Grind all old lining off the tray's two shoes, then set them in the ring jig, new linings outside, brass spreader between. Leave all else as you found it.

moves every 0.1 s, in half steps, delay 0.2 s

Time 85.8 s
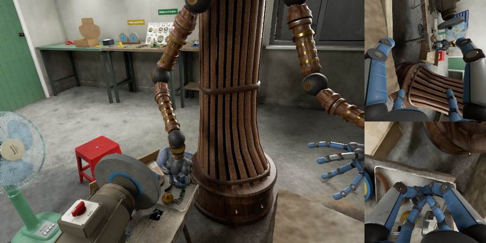C528 R488713476503600503559501419013t500483675i513491674m499515675r486508675e464592562 L635659430413547515451425455195t500610679i610500679m500390679r390500679e653597510

Rt496525482
Rt496525482
Rt496525482
Rt496525482
Rt496525482
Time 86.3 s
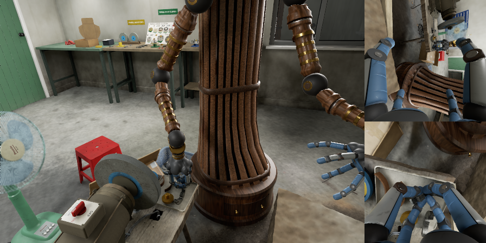C528 R488713476503600503559501419013t500483675i513491674m499515675r486508675e464592562 L635659430413547515451425455195t500610679i610500679m500390679r390500679e653597510

Rt496525482
Rt496525482
Rt496525482
Rt496525482
Rt496525482
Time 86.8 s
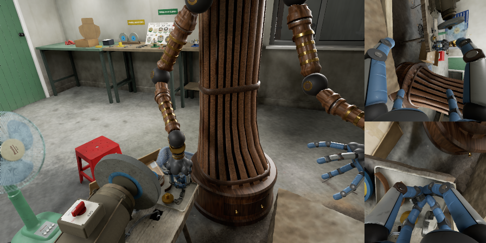C528 R488713476503600503559501419013t500483675i513491674m499515675r486508675e464592562 L635659430413547515451425455195t500610679i610500679m500390679r390500679e653597510

Rt496525482
Rt496525482
Rt496525482
Rt496525482
Rt496525482
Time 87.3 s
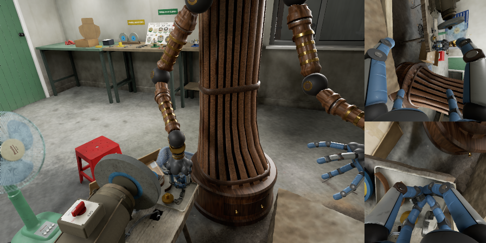C528 R488713476503600503559501419013t500483675i513491674m499515675r486508675e464592562 L635659430413547515451425455195t500610679i610500679m500390679r390500679e653597510

Rt496525482
Rt496525482
Rt496525482
Rt496525482
Rt496525482
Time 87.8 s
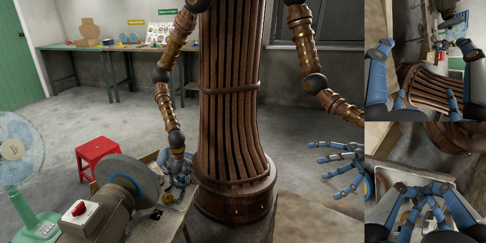C528 R488713476503600503559501419013t500483675i513491674m499515675r486508675e464592562 L635659430413547515451425455195t500610679i610500679m500390679r390500679e653597510

Rt496525482
Rt497523484i476522482m512470477r526478480
Rt498511494i488506493m504486492r512488493
Rt500499500i501500500m501500500r500501500
Rm500501500r499500500
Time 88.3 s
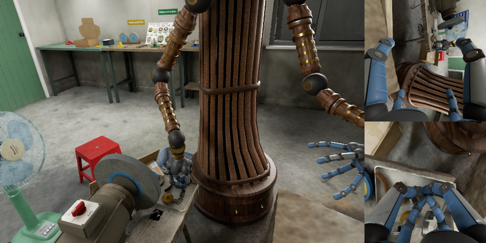C528 R488713476504600503559501419013t500482676i513491674m499515675r485509675e464592563 L635659430413547515451425455195t500610679i610500679m500390679r390500679e653597510

R500500503t500499499i502500500m500502500r498500500
Rt500499499i503501500m500503500r498499499
Rt500497499i505501500m500504500r497499499
Rt500489501i516504503m500513502r487495502
Rt500486502i520505504m501514503r483495503
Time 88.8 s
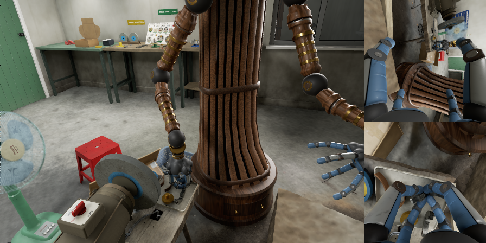C528 R488713476503600503559501419020t500479676i516490674m499518675r482509675e464592563 L635659430413547515451425455195t500610679i610500679m500390679r390500679e653597510

Rt500491503i517509505r487493504
Rt500497502i507506503r494495502
Rm500502501
Ri498501500m500501501
hold
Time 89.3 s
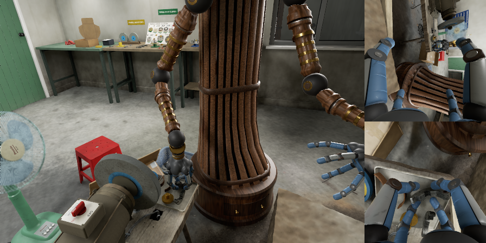C528 R488713476503600503559501419045t500467679i534499679m500532678r467501679e464592563 L635659430413547515451425455195t500610679i610500679m500390679r390500679e653597510

Rr500499500
hold
hold
hold
hold
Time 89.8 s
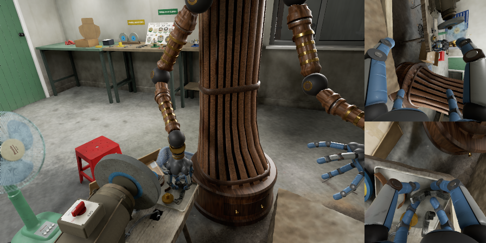C528 R488713476503600503559501419045t500467679i533500679m500533679r467500679e464592563 L635659430413547515451425455195t500610679i610500679m500390679r390500679e653597510

hold
hold
hold
hold
hold
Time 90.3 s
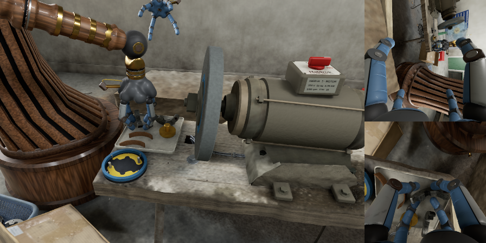C533 R461625439496600503564501577045t500467679i533500679m500533679r467500679e383504394 L469571593507547412556425464195t500610679i610500679m500390679r390500679e388508590

hold
hold
hold
hold
hold
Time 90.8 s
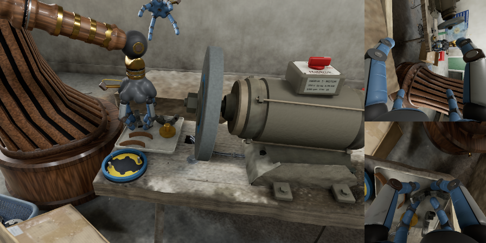C533 R461625439496600503564501577045t500467679i533500679m500533679r467500679e383504394 L469571593507547412556425464195t500610679i610500679m500390679r390500679e388508590

hold
hold
hold
hold
hold
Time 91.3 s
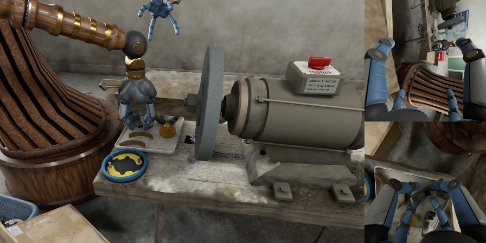C533 R461625439496600503564501577045t500467679i533500679m500533679r467500679e383504394 L469571593507547412556425464195t500610679i610500679m500390679r390500679e388508590

hold
hold
hold
hold
hold
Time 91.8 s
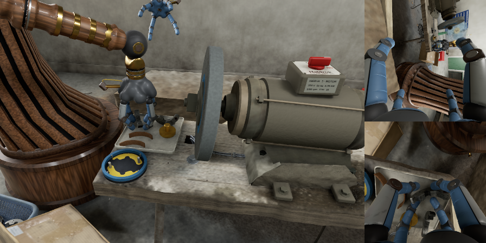C533 R461625439496600503564501577045t500467679i533500679m500533679r467500679e383504394 L469571593507547412556425464195t500610679i610500679m500390679r390500679e388508590

hold
hold
hold
hold
hold
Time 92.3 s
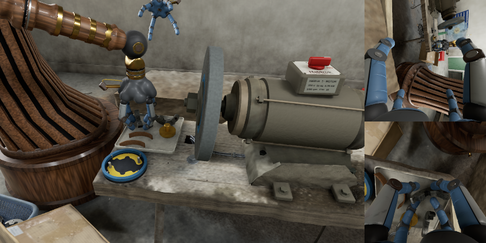C533 R461625439496600503564501577045t500467679i533500679m500533679r467500679e383504394 L469571593507547412556425464195t500610679i610500679m500390679r390500679e388508590

hold
hold
hold
hold
hold
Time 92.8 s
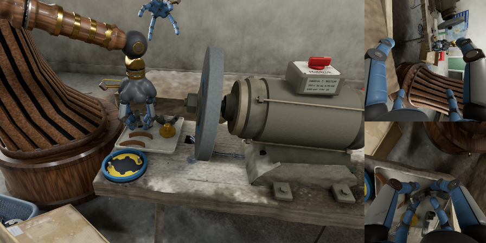C533 R461625439496600503564501577045t500467679i533500679m500533679r467500679e383504394 L469571593507547412556425464195t500610679i610500679m500390679r390500679e388508590

hold
hold
hold
hold
hold
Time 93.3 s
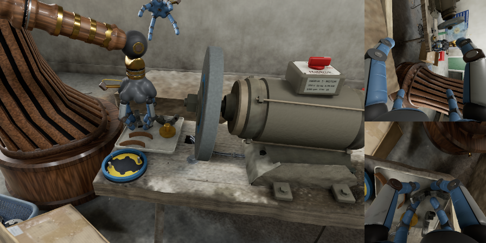C533 R461625439496600503564501577045t500467679i533500679m500533679r467500679e383504394 L469571593507547412556425464195t500610679i610500679m500390679r390500679e388508590

hold
hold
hold
hold
hold
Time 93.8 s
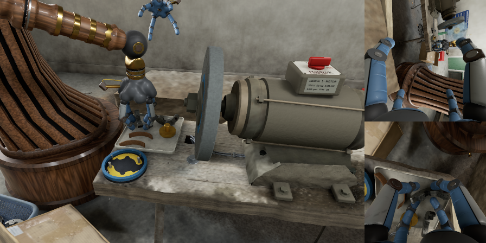C533 R461625439496600503564501577045t500467679i533500679m500533679r467500679e383504394 L469571593507547412556425464195t500610679i610500679m500390679r390500679e388508590

R498496504508488501500
R498494507517476501500
R495494507524476503500
R492494509528482505500
R495494512532488504500
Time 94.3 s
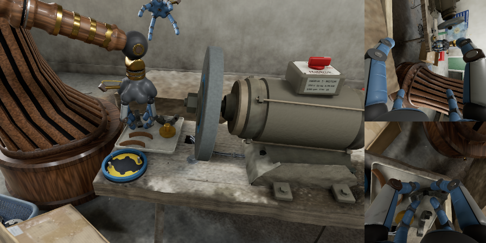C533 R460624441493599515552491585045t500467679i533500679m500533679r467500679e385501390 L469571593507547412556425464195t500610679i610500679m500390679r390500679e388508590

R495496512534494506500
R493496511534496506500
R495496512531498505500
R496496508521500503500
R498498504508500501500
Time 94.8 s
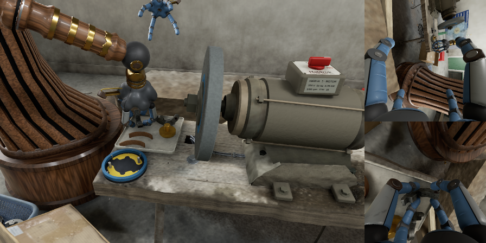C533 R459623445487591540549471582045t500467679i533500679m500533679r467500679e387500388 L469571593507547412556425464195t500610679i610500679m500390679r390500679e388508590

hold
hold
hold
hold
hold
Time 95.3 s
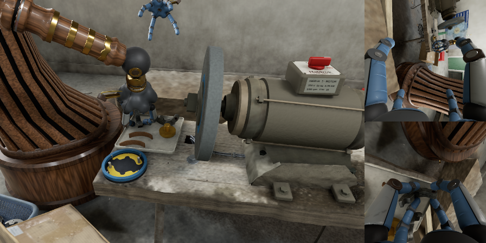C533 R459623445487589543549468581045t500467679i533500679m500533679r467500679e387500388 L469571593507547412556425464195t500610679i610500679m500390679r390500679e388508590

hold
hold
hold
hold
hold
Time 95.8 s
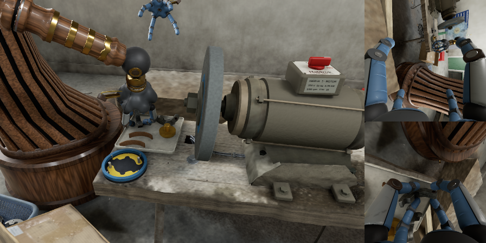C533 R459623445487589543549468581045t500467679i533500679m500533679r467500679e387500388 L469571593507547412556425464195t500610679i610500679m500390679r390500679e388508590

hold
hold
hold
hold
hold
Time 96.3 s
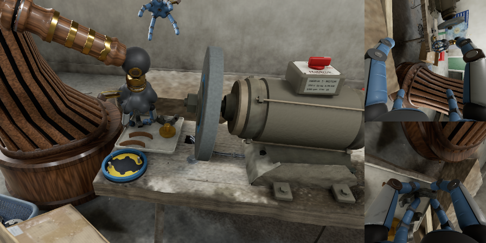C533 R459623445487589543549468581045t500467679i533500679m500533679r467500679e387500388 L469571593507547412556425464195t500610679i610500679m500390679r390500679e388508590

hold
hold
hold
hold
hold
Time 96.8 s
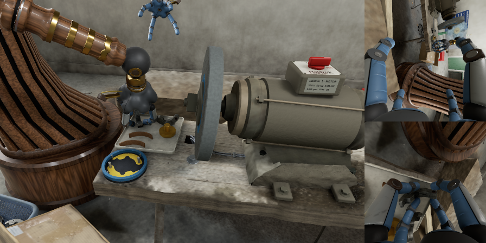C533 R459623445487589543549468581045t500467679i533500679m500533679r467500679e387500388 L469571593507547412556425464195t500610679i610500679m500390679r390500679e388508590

hold
R497502500t500503500i498500500m500497500r502500500
R496504498497500500500t500505500i495500500m500495500r504500500
Rm500495500r504500500
Rt500504500i495500500m500495500r504500500
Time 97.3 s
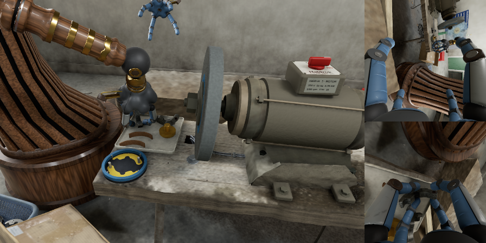C533 R458623445487590543549469581040t500471678i531500679m500531679r468500679e387500388 L469571593507547412556425464195t500610679i610500679m500390679r390500679e388508590

Rt500504500i495500500m500495500r504500500
Rt500504500i495500500m500495500r504500500
Rt500504500i495500500m500494500r505500500
Rt500504500i495500500m500494499r505500500
Rt500499500i499500500m500498499r501500500
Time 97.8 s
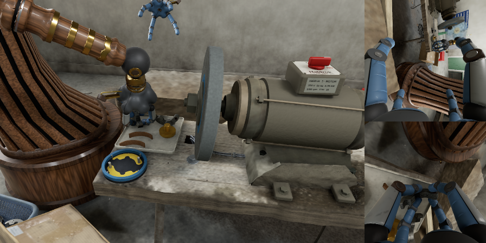C533 R458623445487590542549469582028t500476679i524500679m500524679r474500679e387500388 L469571593507547412556425464195t500610679i610500679m500390679r390500679e388508590

Rt500505497i490501495m501490495r509500496
Rt500512493i482501489m501482489r518499490
Rt500517491i476502486m501476486r524499486
Ri479503488m503478487r520497488
Ri482505490m505480489r517494490
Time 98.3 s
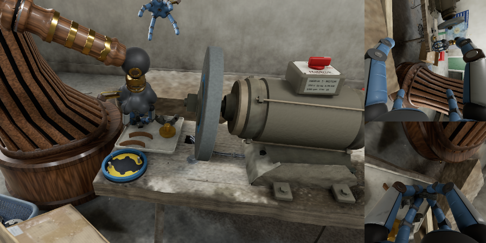C533 R458623445487590542549469582019t500480677i518497676m497519677r480504676e387500388 L469571593507547412556425464195t500610679i610500679m500390679r390500679e388508590

Ri484507490m507481489r516491490
hold
Ri484508490r516490490
Ri484509491m508482489r516489491
hold
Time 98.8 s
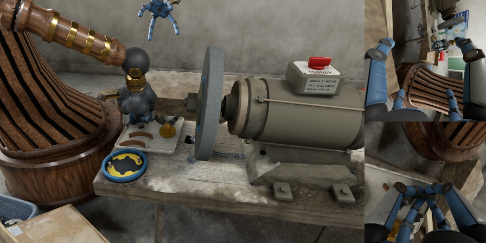C533 R458623445487590542549469582018t500480677i517496676m496518677r481504676e387500388 L469571593507547412556425464195t500610679i610500679m500390679r390500679e388508590

Ri484510490m509482489r516487490
hold
Rt500514492i484511490r516486490
hold
Ri484512490m510482489r516485490
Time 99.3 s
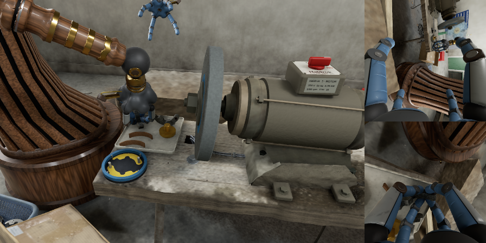C533 R458623445487590542549469582018t500480677i517496676m496518676r481504676e387500388 L469571593507547412556425464195t500610679i610500679m500390679r390500679e388508590

hold
Ri484513490m511482489r516484490
hold
hold
Rt499514492i484514490m512482489
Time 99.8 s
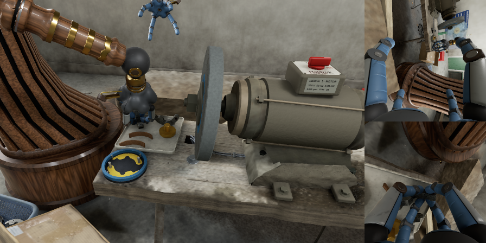C533 R458623445487590542549469582018t500480677i517496676m496518677r481504676e387500388 L469571593507547412556425464195t500610679i610500679m500390679r390500679e388508590

hold
hold
Rt499514491i484515489m514482489
hold
hold
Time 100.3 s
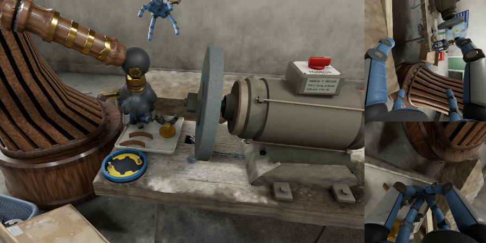C533 R458623445487590542549469582018t500480677i517497676m497518677r481504676e387500388 L469571593507547412556425464195t500610679i610500679m500390679r390500679e388508590

hold
hold
Rt499514492i483516490m515482489r515484491
Rt499514492
Rt499515492
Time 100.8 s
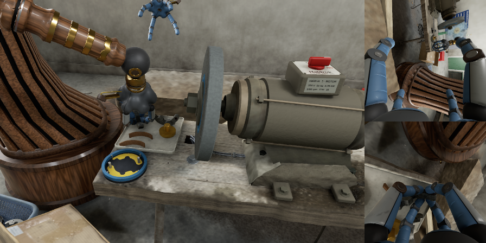C533 R458623445487590542549469582018t500480677i518497676m497518677r481504676e387500388 L469571593507547412556425464195t500610679i610500679m500390679r390500679e388508590

Rt499515491
Rt499515491
Rt499515491
Rt499515491
Rt499515491
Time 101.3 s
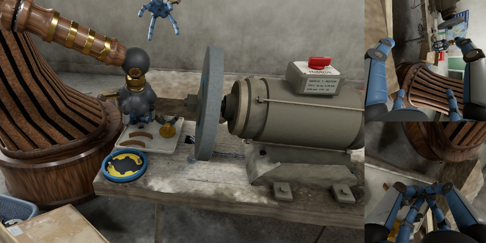C533 R458623445487590542549469582018t500480677i518497676m497518677r481504676e387500388 L469571593507547412556425464195t500610679i610500679m500390679r390500679e388508590

Rt499515491
Rt499515491
Rt499515491
Rt499515491
Rt499515491
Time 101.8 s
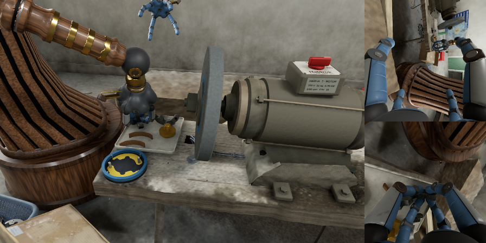C533 R458623445487590542549469582018t500480677i518497676m497518677r481504676e387500388 L469571593507547412556425464195t500610679i610500679m500390679r390500679e388508590

Rt499515491
Rt499515491
Rt498515491
Rt498515491r515484490
Rt498515491
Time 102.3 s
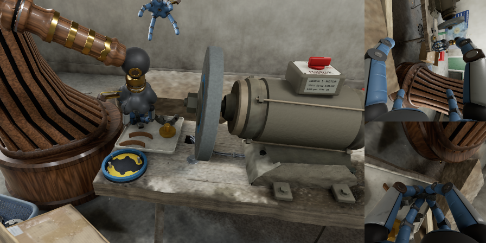C533 R458623445487590542549469582018t500480677i518497676m497518677r481504676e387500388 L469571593507547412556425464195t500610679i610500679m500390679r390500679e388508590

Rt498515491
Rt498515490
R498492501t498515490e505496493
R498478501t498515490
R499458498t498515491m516481488
